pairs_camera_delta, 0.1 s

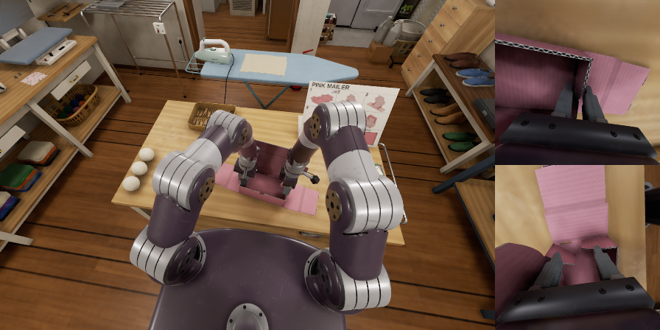R 176 90 858, 0 53 85, -30 81 -50, 60. L -18 61 931, -12 51 85, -94 -33 7, 22. Base. Camera 845, 0 -54 -84

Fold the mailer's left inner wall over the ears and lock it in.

R: position x=-1 y=+8 z=+8 rotation rx=-0.6 ry=-0.3 rz=-0.2 grip=-1 | L: position x=-1 y=-18 z=-26 rotation rx=-0.1 ry=+0.0 rz=+0.0 | base forward=+0 left=+0 turn_left=+0.0
